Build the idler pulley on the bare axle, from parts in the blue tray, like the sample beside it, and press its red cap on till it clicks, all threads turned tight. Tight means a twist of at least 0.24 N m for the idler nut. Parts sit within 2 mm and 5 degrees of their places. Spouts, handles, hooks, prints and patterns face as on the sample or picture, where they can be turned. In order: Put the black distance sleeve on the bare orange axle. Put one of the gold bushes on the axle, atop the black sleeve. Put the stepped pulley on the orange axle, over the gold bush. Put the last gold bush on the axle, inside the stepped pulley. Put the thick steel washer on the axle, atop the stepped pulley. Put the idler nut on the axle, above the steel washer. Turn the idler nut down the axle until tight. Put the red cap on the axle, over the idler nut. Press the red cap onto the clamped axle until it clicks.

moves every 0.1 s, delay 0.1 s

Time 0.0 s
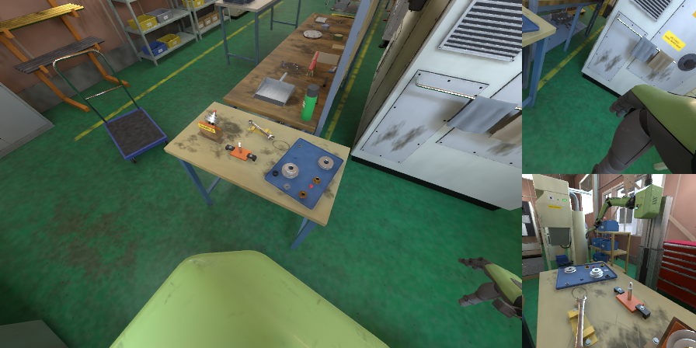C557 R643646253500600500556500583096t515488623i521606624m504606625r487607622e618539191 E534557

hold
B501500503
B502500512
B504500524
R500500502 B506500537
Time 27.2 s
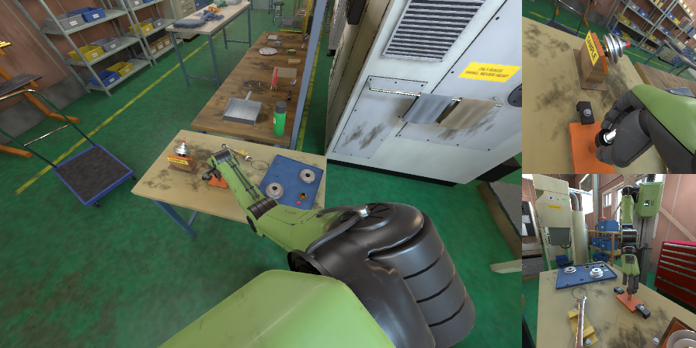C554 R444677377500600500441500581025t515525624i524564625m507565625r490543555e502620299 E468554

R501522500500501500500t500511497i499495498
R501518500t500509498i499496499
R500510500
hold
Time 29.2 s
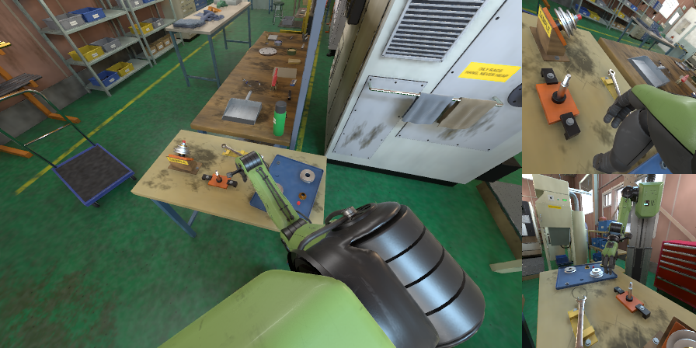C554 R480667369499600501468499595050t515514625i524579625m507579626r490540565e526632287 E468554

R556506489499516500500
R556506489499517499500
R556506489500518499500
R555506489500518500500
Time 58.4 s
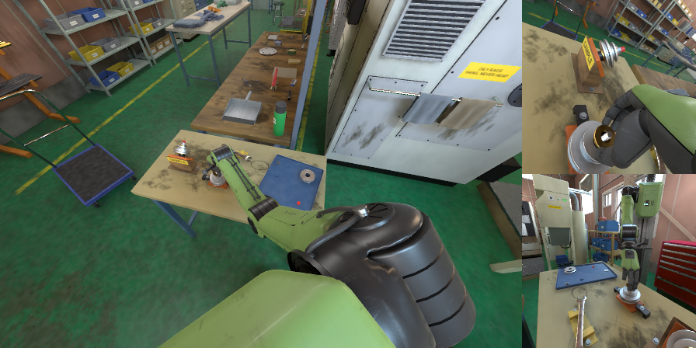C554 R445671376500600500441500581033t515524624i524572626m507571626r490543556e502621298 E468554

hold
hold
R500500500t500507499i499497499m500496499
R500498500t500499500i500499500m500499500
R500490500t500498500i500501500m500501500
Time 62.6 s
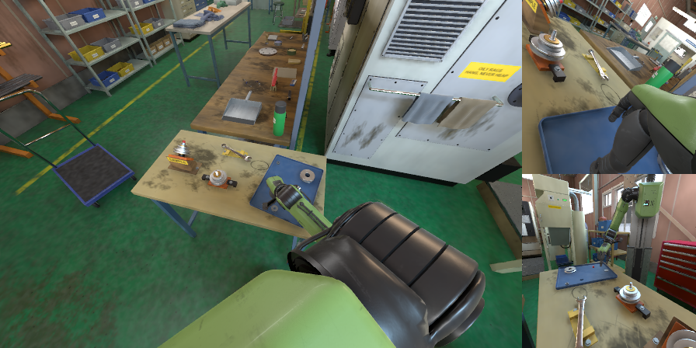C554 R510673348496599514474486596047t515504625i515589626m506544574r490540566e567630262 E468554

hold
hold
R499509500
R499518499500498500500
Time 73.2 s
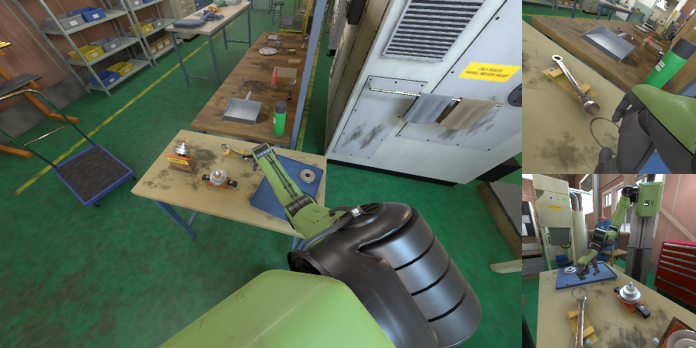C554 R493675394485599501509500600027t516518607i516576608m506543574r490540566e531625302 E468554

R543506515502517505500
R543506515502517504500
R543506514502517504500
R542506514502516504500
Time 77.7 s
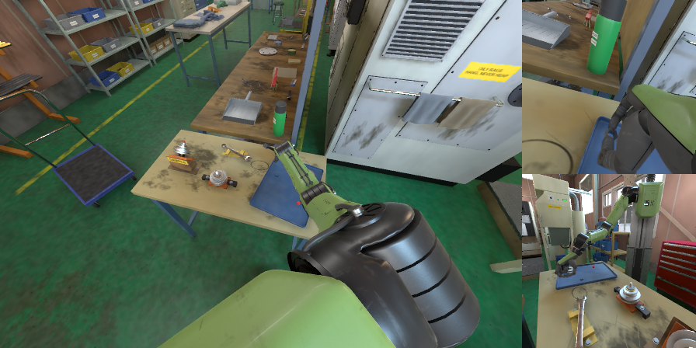C554 R519679407477597512546500589005t518532606i518561608m507543567r490541558e541619310 E468554

R452486481500488500500m500500497r500501498
R448490480500486500500
R446492480500485500500
R446492480500484500500m500502499r500501500
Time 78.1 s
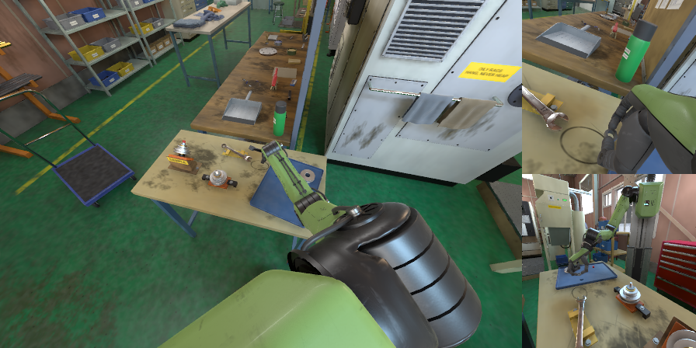C554 R499673399475597508530500596005t518532606i518561608m507544563r490542556e537623304 E468554

R446492480500485500500
R446492480500485500500
R446492479500485500500
R446492479500484500500
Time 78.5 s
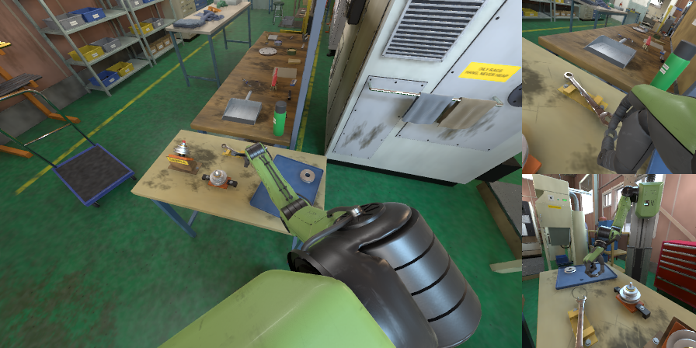C554 R477669390474597502507500600006t518532606i518561608m507545563r490543556e526626300 E468554

R446492479500484500500
R448493480500485500500
R450494481500486500500
R458498483499488500500
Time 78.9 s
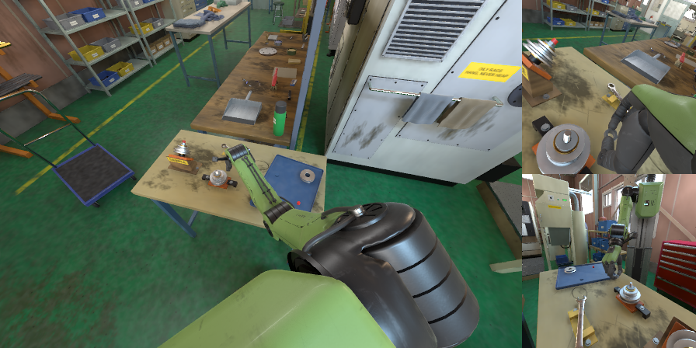C554 R455666381475597496484500599006t518532606i518561608m507545563r490543556e514625297 E468554

R469502487500492500500
R481504492500495501500
hold
R498500499
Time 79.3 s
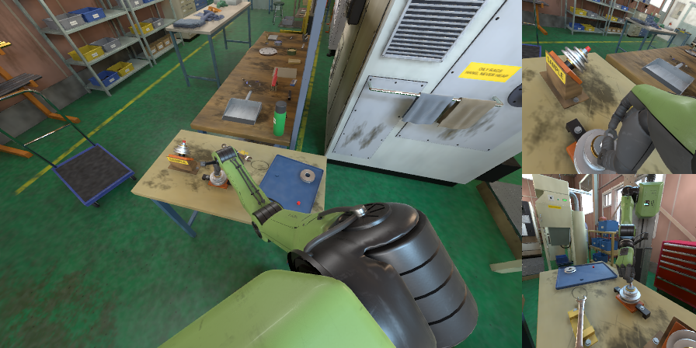C554 R444667377475597493473500596006t518532606i518561608m507545563r490543556e505624296 E468554

hold
hold
R500504500
R500508500
R500509500
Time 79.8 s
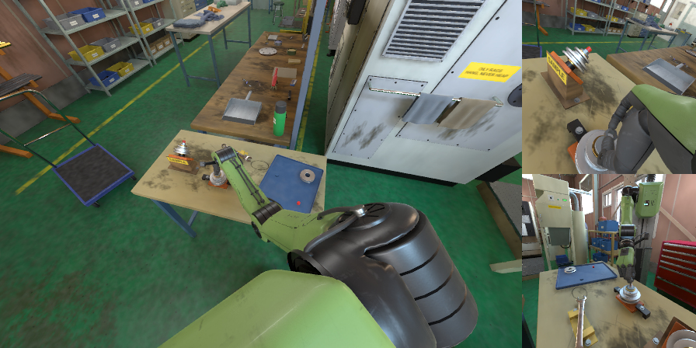C554 R444667376475597493473500596006t518532606i518561608m507545563r490543556e505624296 E468554

R500507500
R500508500
R500509500
R500506500
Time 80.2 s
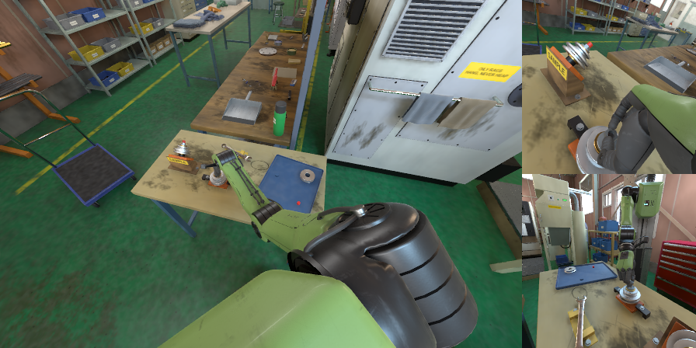C554 R443671376475597493473500596006t518532606i518561608m507545563r490543556e505623296 E468554

R500502500
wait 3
Rt500505498i501494497
R500500499500499499500t500502499i500498499
R500500500501495496500t500499500i500501500
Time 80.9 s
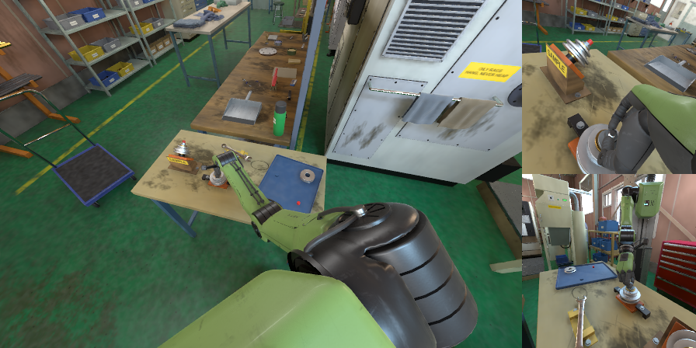C554 R443672377475597493473500596006t518532606i518561608m507545563r490543556e505623296 E468554

R500500500503490492500t500497501i500502500
R500501500504487491500t500496501i500503500
R499501500504486491500t500496500i500503500
R499500500504486491500t500498499
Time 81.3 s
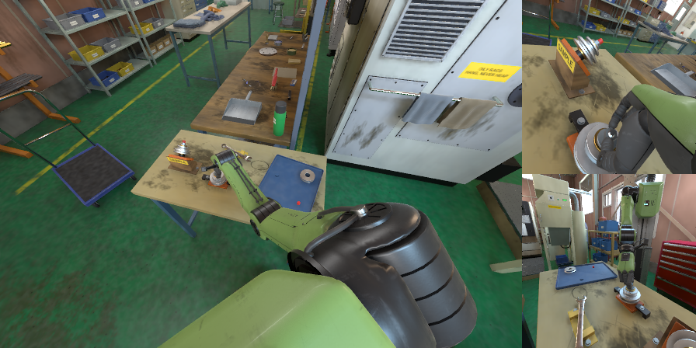C554 R444673377485599494461500592010t518530607i518563608m507545563r490543556e504622297 E468554

R499500500505486491500i500502500m500499502r500499502
R500501500505486492500m500498506r500499505
R500501500505487492500m500498507r500499505
R500500500506487493500m500499507r500499505
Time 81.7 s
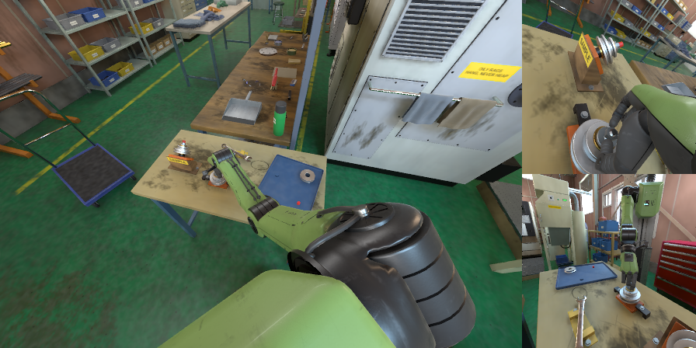C554 R444673377499600499443500582012t518528606i518566608m507544565r490542558e502621298 E468554

R498500500506487493500m500500505r500499505
R494501495504490496500m500501504r500499504
R491501490501494498500
R498501491
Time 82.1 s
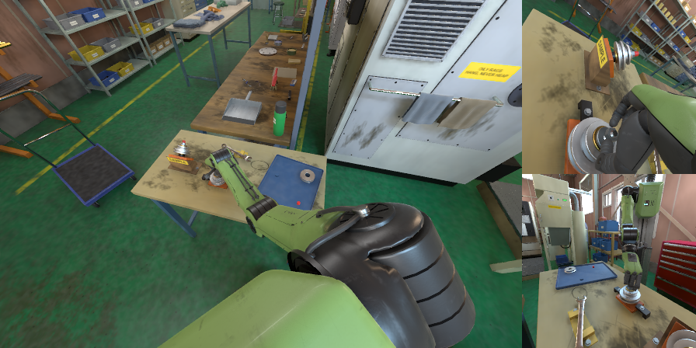C554 R443673376507599507429500571012t518528606i518566608m507543573r490541565e501621298 E468554

R508500497500501500500
R515500506500505500500
R516500514500506500500
R511500518500505500500
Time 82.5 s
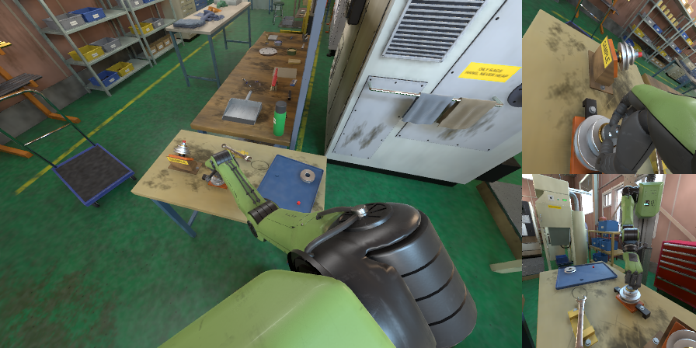C554 R445674375507599507430500571013t518528606i518567608m507544574r490541566e502622296 E468554

R502501515i499497499
R491500506500499500500
R484499497500496500500t500500501i500500499
R482499488500495500500
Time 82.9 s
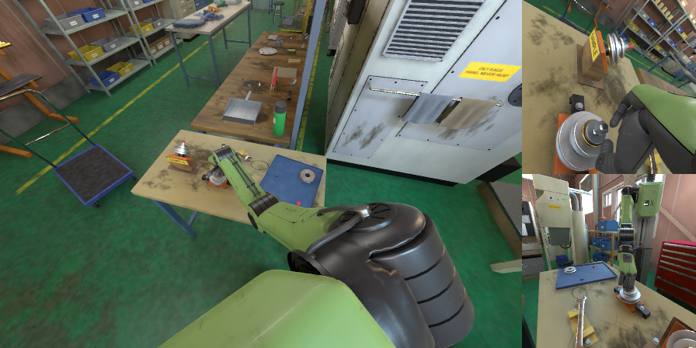C554 R446674380508599507432500574012t518528606i517566608m507544574r490541566e501619301 E468554

R485500483500494501500
R492500484t502502499
R503500490500499500500
R513501498500502500500i500500501
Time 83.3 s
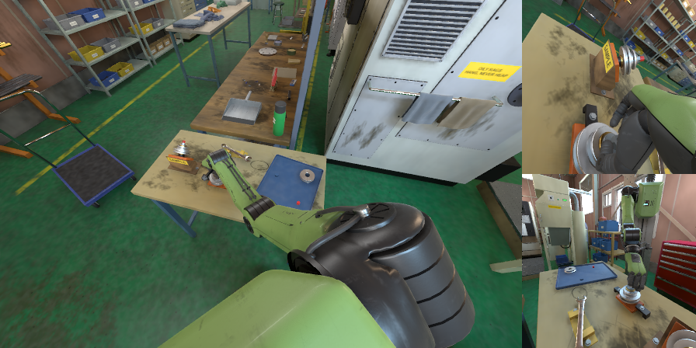C554 R441674375507599508427500569013t517528607i518566607m507544574r490541566e499620298 E468554

R519500507500505500500
R517500514500506500500
R512500518500505500500
R502501514i500497499
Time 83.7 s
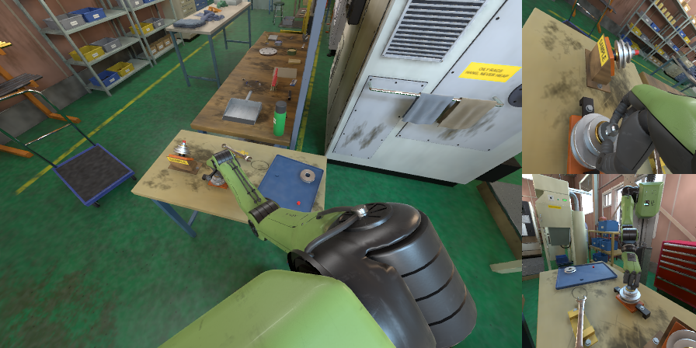C554 R447674377507599507431500573013t517528606i517568609m507544574r490541566e503622297 E468554

R492500507500499500500i500499499
R485499498500496500500
R482500489500495500500
R485500484500495500500
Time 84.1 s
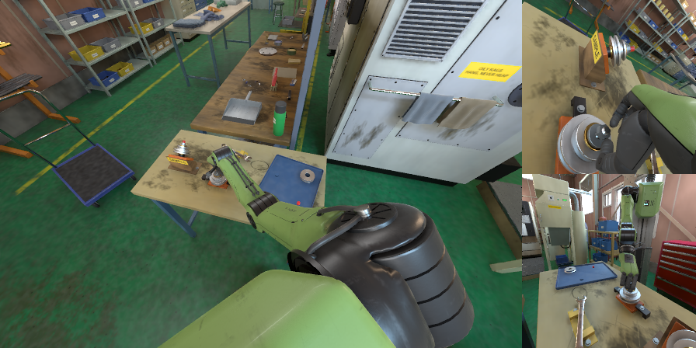C554 R445674380508599507431500573012t517528606i518566607m507544574r490541566e501619301 E468554

R490499483500496500500
R502500489
R512501496500502500500
R518500506500505500500
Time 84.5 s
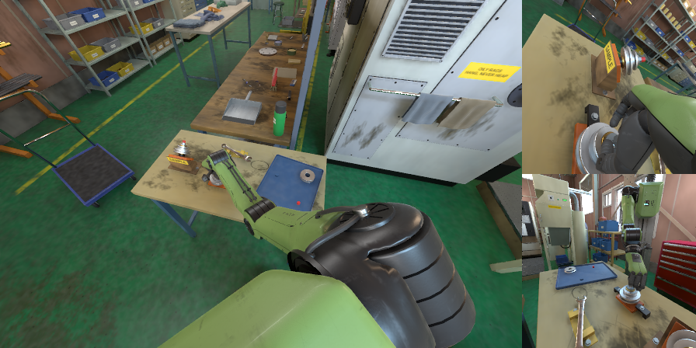C554 R442674374507599507427500569012t517528606i518566607m507544574r490541566e501621296 E468554

R518500513500506500500
R512500518500505500500
R504501516
R493500508500500500500i500499500
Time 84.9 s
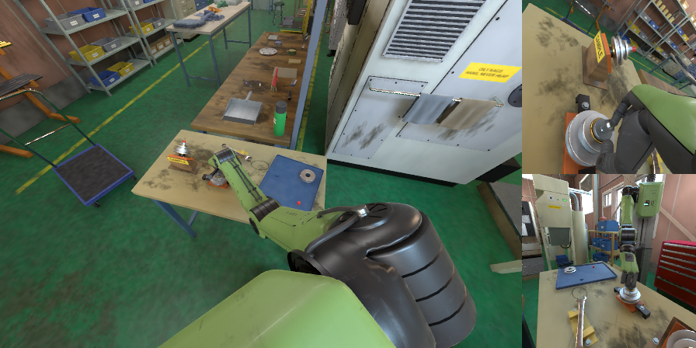C554 R448674378508599507432500574012t517528606i517567608m507544574r490541566e504621299 E468554

R486499500500497500500
R482500490500495500500
R484500484500494500500
R490500482
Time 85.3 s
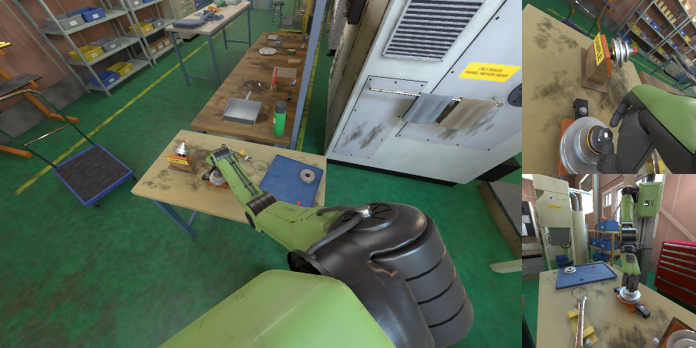C554 R444674379508599507430500571013t515527607i517566608m507544574r490541566e500619300 E468554

R500500488500498500500t502501499
R511501496500501500500
R518500505500504500500
R518500513500506500500
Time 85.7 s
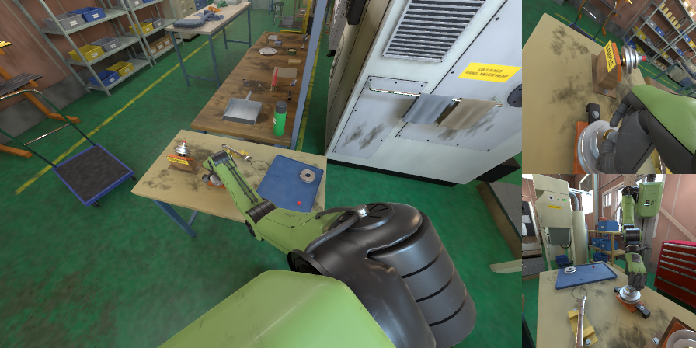C554 R443674374507599508428500569012t518528606i517566608m507544574r490541566e502622296 E468554

R513500517500506500500
R505500516
R494500509500500500500
R486499500500497500500
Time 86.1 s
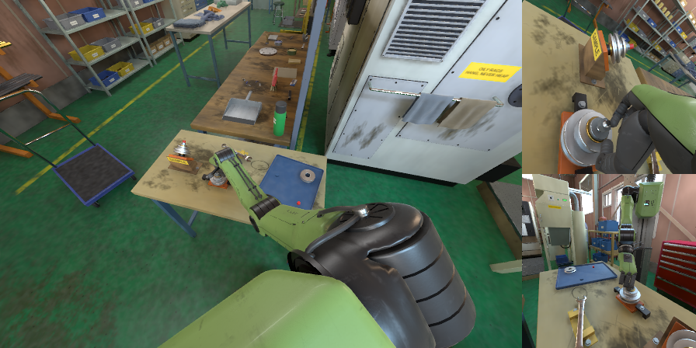C554 R448674379508599507433500574012t518528606i517566608m507544574r490541566e503620299 E468554

R482500491500495500500
R484500485500494500500
R489500482500495500500
R499500488500498500500
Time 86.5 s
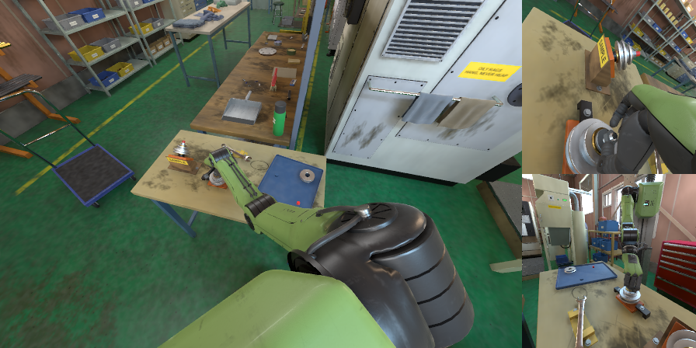C554 R442674377507599507429500570013t516527607i517566608m507544574r490541566e499619299 E468554

R509501494500501500500
R517500504500504500500
R519500512500506500500
R513500517500506500500
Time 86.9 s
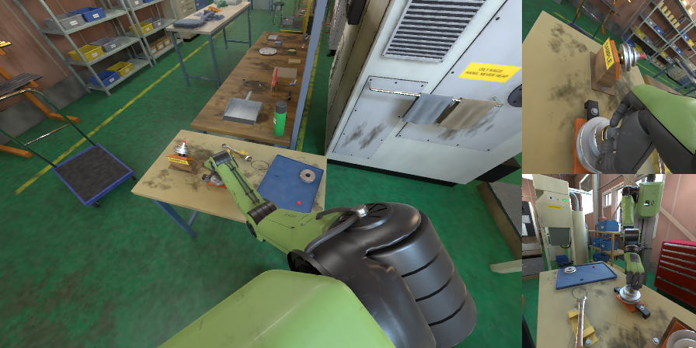C554 R445674375507599507429500570012t518528606i517566608m507544574r490541566e502622296 E468554

R508501518500504500500
R502500510500502500500
hold
hold
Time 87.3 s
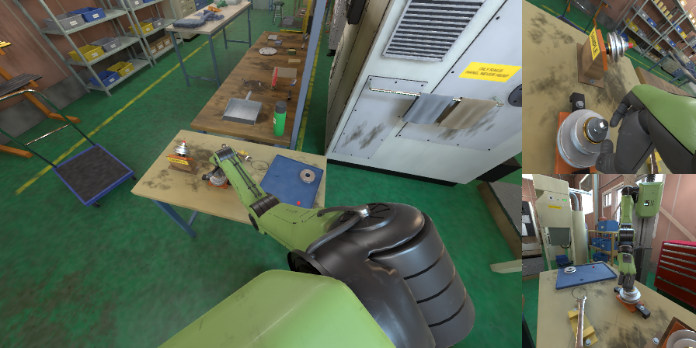C554 R448674380508599507433500575012t518528606i517566608m507544574r490541566e503620300 E468554

hold
hold
R493500501500498500500
R486500499500497500500
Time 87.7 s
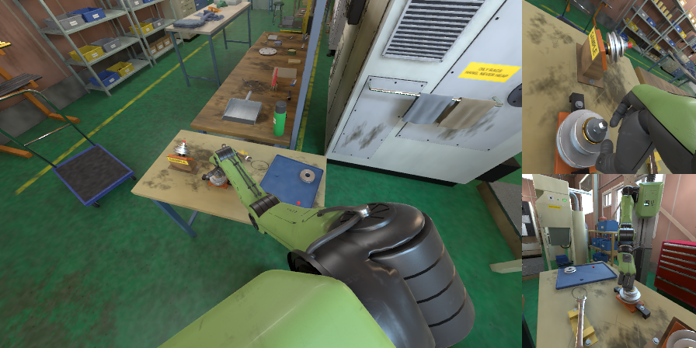C554 R448674380508599507433500575012t518528606i517566608m507544574r490541566e503620300 E468554

R482500492500495500500
R484500485500494500500
R489500482500495501500t502501500
R497500486t503502499
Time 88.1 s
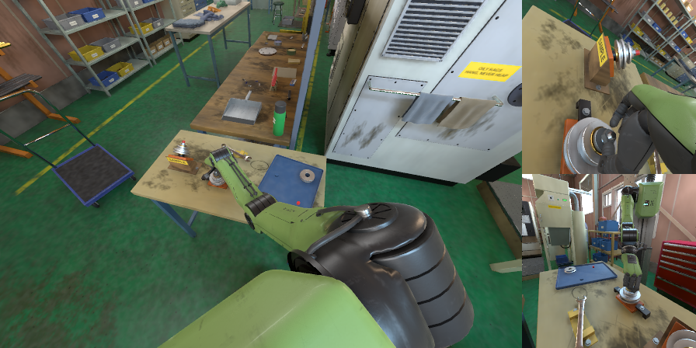C554 R442674377508599507429500570014t515527607i517566608m507544574r490541566e499619299 E468554

R508501494500501500500t501501500
R516500504500504500500
R519500512500506500500
R514500516500506500500
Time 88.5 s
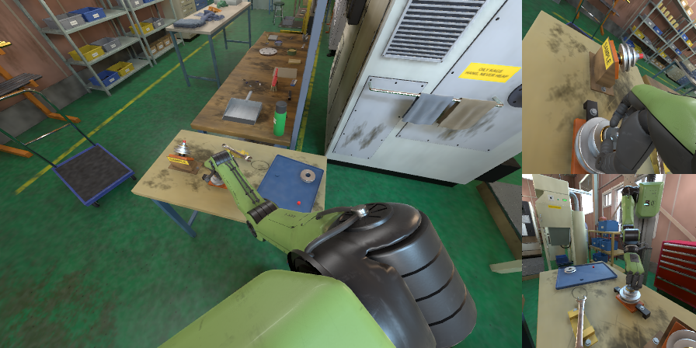C554 R445674375507599508429500571012t518528606i517566608m507544574r490541566e502622296 E468554

R506501516
R495500511t499500500
R487499502500497500500
R482500492500495500500
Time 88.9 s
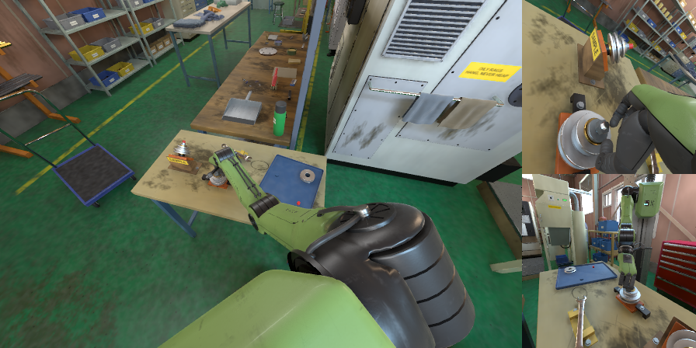C554 R447674381507599507433500574012t518528606i517566608m507544574r490541566e502619301 E468554

R484500485500494500500
R488499481500495500500t503501499
R497500486500498500500t505501499
R508501494500501500500t502500500
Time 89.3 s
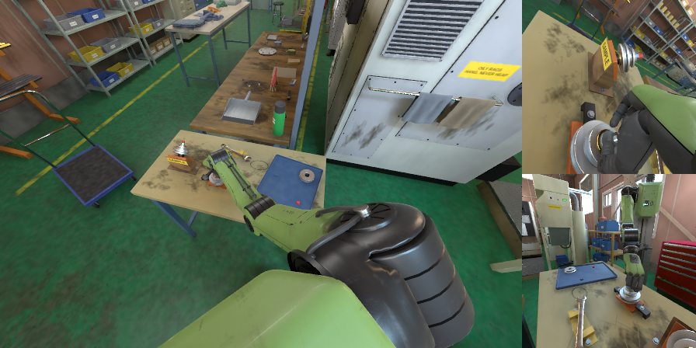C554 R441674376507599508427500569013t516528607i517566608m507544574r490541566e499620298 E468554

R517501504500504500500
R520500512500506500500t499500500
R514501516500506500500
R506501517
